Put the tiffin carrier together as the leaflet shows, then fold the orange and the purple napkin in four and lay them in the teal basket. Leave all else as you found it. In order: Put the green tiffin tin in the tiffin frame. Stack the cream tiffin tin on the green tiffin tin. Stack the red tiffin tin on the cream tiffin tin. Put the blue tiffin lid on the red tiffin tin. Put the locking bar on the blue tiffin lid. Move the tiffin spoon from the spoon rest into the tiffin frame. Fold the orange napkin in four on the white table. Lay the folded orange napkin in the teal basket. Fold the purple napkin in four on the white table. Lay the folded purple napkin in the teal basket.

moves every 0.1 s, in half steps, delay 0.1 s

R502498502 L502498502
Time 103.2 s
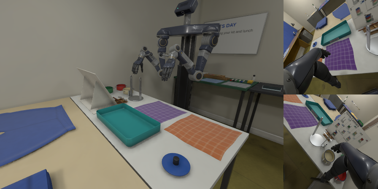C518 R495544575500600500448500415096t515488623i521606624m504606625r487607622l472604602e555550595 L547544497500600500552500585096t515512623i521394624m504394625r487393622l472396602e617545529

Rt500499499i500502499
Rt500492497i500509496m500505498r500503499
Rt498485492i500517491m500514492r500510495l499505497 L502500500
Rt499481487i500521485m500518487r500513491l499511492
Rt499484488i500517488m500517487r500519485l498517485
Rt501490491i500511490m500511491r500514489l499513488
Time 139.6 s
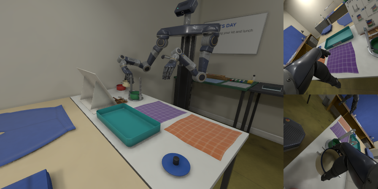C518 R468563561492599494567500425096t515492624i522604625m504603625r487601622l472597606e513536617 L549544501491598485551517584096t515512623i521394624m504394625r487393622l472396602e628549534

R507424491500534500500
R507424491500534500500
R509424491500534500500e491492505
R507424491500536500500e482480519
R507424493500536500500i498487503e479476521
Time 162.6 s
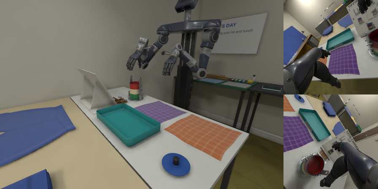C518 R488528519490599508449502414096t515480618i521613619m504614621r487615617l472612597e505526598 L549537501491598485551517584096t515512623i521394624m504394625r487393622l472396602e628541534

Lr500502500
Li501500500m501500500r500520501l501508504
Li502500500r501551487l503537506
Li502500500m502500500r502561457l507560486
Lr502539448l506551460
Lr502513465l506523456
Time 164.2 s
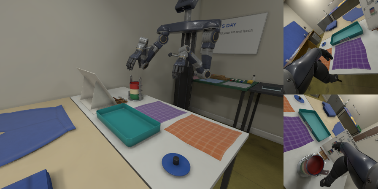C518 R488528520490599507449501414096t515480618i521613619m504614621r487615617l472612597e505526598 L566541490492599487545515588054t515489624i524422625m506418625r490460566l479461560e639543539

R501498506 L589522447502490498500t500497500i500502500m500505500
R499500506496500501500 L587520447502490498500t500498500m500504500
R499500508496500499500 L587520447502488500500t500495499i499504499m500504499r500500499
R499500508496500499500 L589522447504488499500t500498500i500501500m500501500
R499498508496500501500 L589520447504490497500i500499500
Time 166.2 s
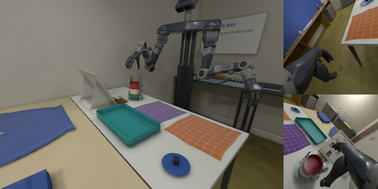C518 R485529527491599488449485416096t515480618i521613619m504614621r487615617l472612597e523536608 L662569430499600498508502600040t515481624i524426625m506426625r490460566l479461560e635541525

R501500506498500500500 L586526449502490498500
R499500506498500500500 L582524452502490498500
R499500504498500500500 L574522455502490498500
R501500504 L556516466500492498500
L535510479500496498500
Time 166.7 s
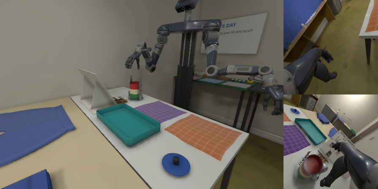C518 R485529528491599486449483416096t515480618i521613619m504614621r487615617l472612597e525537608 L684576416499600500499500600040t515481624i524426625m506426625r490460566l479461560e640533504

L517504491
hold
hold
hold
hold
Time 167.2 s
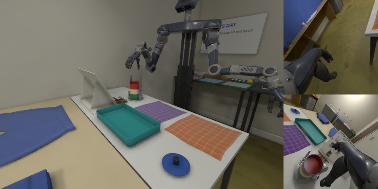C518 R485529528491599486449483416096t515480618i521613619m504614621r487615617l472612597e526537608 L687577414500600500498500600040t515481624i524426625m506426625r490460566l479461560e643531500

L500498502
R499498504 L498498502
hold
L499496504
hold
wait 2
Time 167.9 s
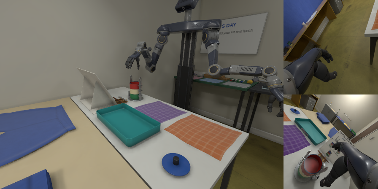C518 R485529528491599486449483416096t515480618i521613619m504614621r487615617l472612597e525537608 L687577414500600500498500600040t515481624i524426625m506426625r490460566l479461560e642531501

B501501498
B502505491
L500500500 B505511480
B508516470
B511521461
B513526452
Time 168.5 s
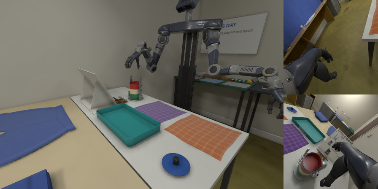C518 R484529531490599486444483419096t515480618i521613619m504614621r487615617l472612597e529537609 L679576406500600500503500600040t515481624i524426625m506426625r490460566l479461560e640531495

B516531444
B518534437
B519536432
B521538427
B522540424
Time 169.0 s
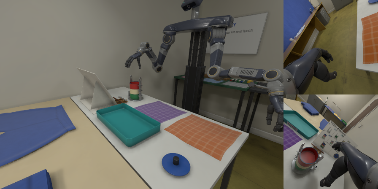C518 R484529542487599489428483433096t515480618i521613619m504614621r487615617l472612597e545537608 L647577377500600500525500597040t515481624i524426625m506426625r490460566l479461560e628531473

B523541422
B523542421
B522541422
B521540425
B521538429
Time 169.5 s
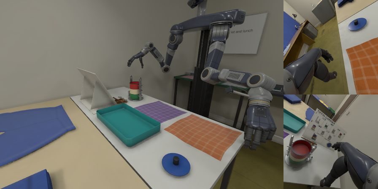C518 R488529557485599493411483457096t515480618i521613619m504614621r487615617l472612597e566537602 L595577351500600500553500585040t515481624i524426625m506426625r490460566l479461560e605531448

B519536433
B517532439
B515528447
B513524455
B510520464
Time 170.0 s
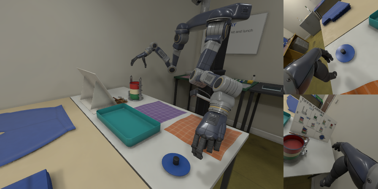C518 R494529568483599497403483480096t515480618i521613619m504614621r487615617l472612597e581537593 L548577342500600500572500570040t515481624i524426625m506426625r490460566l479461560e581531434

B507514473
B504509483
hold
hold
hold
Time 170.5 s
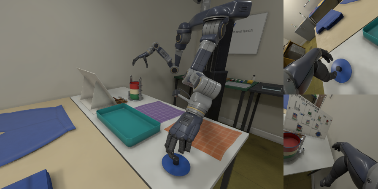C518 R497529572483599498402483489096t515480618i521613619m504614621r487615617l472612597e586537589 L530577342500600500578500563040t515481624i524426625m506426625r490460566l479461560e572531430

hold
hold
hold
hold
L502494498
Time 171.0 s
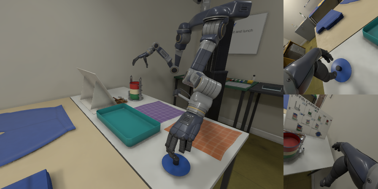C518 R497529572483599498402483489096t515480618i521613619m504614621r487615617l472612597e586537589 L531577342500600500578500563040t515481624i524426625m506426625r490460566l479461560e572531430

L499488494498500500500
L497484490496500503500e511502492
L496480486494498503500e518504487
L495476482494498503500e518502485
L493470481492500503500e518500481
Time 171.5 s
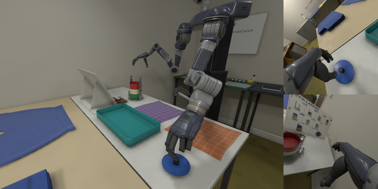C518 R497529572483599498402483489096t515480618i521613619m504614621r487615617l472612597e586537589 L530574340499600498577502563040t515481624i524426625m506426625r490460566l479461560e574531429

L493468481493500505500e521500481
L491470483493500505500e525500478
L492472485494500503500e529500478
L492476489494500503500e531498475
L493480491e535498477
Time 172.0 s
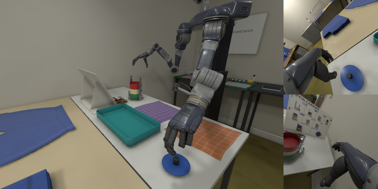C518 R497529572483599498402483489096t515480618i521613619m504614621r487615617l472612597e586537589 L527566334496600491577508563040t515481624i524426625m506426625r490460566l479461560e580531423

L495488497498500502500e537498476
Le538500480
L501502506500502500500e540498482
L501508510e540496482
L504514514504500499500e540496484
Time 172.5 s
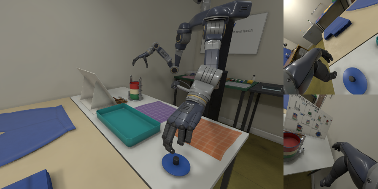C518 R497529572483599498402483489096t515480618i521613619m504614621r487615617l472612597e586537589 L525564333495599490577510562040t515481624i524426625m506426625r490460566l479461560e590531417

L509520519506500499500e538498486
L511524519506500497500e535496489
L513526520508500497500e533496491
L513526520508500497500e529496492
L513526520506500497500e525496494
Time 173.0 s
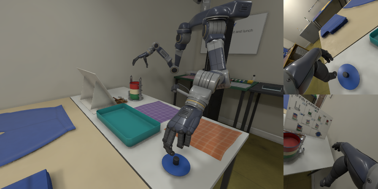C518 R497529572483599498402483489096t515480618i521613619m504614621r487615617l472612597e586537589 L527570338498600494578505563040t515481624i524426625m506426625r490460566l479461560e601530414

L513522518506500497500e522496497
L512518514506500499500e518498497
L510512511504500499500e512498496
L505506507e506498497
L505502503
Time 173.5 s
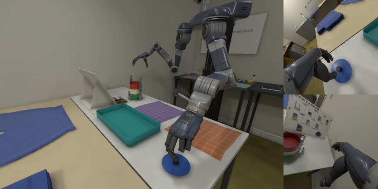C518 R497529572483599498402483489096t515480618i521613619m504614621r487615617l472612597e586537589 L530576342500600500578501563040t515481624i524426625m506426625r490460566l479461560e606529413

hold
hold
hold
L500498502
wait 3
L502506502t500499500m500501500
L502516502t501488498i500505499m500506498r500499498l500500499
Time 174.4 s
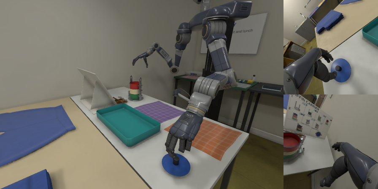C518 R497529572483599498402483489096t515480618i521613619m504614621r487615617l472612597e586537589 L531577343500600500578501563040t515481624i524426625m506426625r490460566l479461560e607529413

L503532504t500497500i500503500m500503500r500499500l500499500
L503542504500500500500t500490499i500505500m500505499r500500499
L502544502t502478493i499512498m500511497r500500497l501499498
L502538502t500498500i500501500m500502500r500501500l501500500
L500528502t499511503i500496501m500496502r500500502l500501501
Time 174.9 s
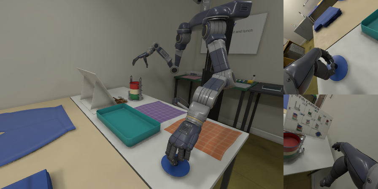C518 R497529572483599498402483489096t515480618i521613619m504614621r487615617l472612597e586537589 L531586343500600500578500563014t516464621i523434624m506436623r490460564l479460558e606530414

L501524504t499515503i500496501m500493502r500500502
Lt500508501
L504504501m500499500
Lt500504501i501500500
hold
Lt500498501i500504500m500504500
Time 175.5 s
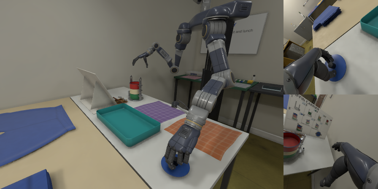C518 R497529572483599498402483489096t515480618i521613619m504614621r487615617l472612597e586537589 L530589343500600500578501563031t515476624i524430625m506429625r490460566l478461560e605530414

L504498501t500496500i499505500m500505500
L504492501t500495500i499505500m500505500
L502492502t500495500i500505500m500505500
Lt500496500i500505500m500505500
L502496502t499496500i500505500m500505500
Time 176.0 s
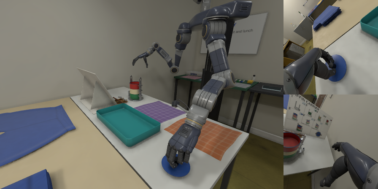C518 R497529572483599498402483489096t515480618i521613619m504614621r487615617l472612597e586537589 L531589343500600500578500563019t516470625i524436626m506436625r490460566l478461560e605531414

Lt499500500i500500499m500505500
Lt500496499i500503499m500501499
Lt501488497i499505499m500503498r500499498l501499498
Lt502485496i499506499m500504498r500500497
Lt501487496i499506498m500505498r500500497l501500497
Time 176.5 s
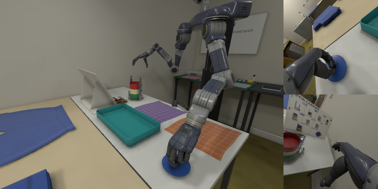C518 R497529572483599498402483489096t515480618i521613619m504614621r487615617l472612597e586537589 L531588343500600500578500563015t515469625i524438626m506439625r490460565l479461559e605531415

Lt501487496i499508498m500507498r500500497l501500497
Lr500500497
Lt502487496r500500497l500500498
Lt502486496i498508497m499506497r500500497l500500498
L502490502l500500498
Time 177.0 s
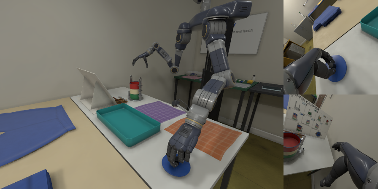C518 R497529572483599498402483489096t515480618i521613619m504614621r487615617l472612597e586537589 L531588343500600500578500563014t515468624i524439626m506439626r490460560l479460555e605531415

L501478504t502485495m500506497r500499497l500499498
L498464512l500499498
L494454529t502484495i499509497
L490454554500504500500m500507497r499499499l500499499e513512520
L485458577t502482494i498510497
